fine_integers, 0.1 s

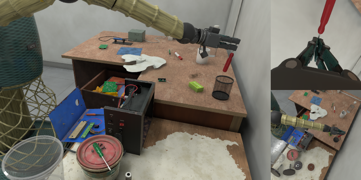R 1155 134 377, 92 35 -21, -36 93 -5, 4. Camera 972 -818 639, -23 83 -50, 96 27 2
115451,13438,37658,-3690,17444,2223,383

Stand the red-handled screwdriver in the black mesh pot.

115434,13381,37668,-3701,17444,2227,0
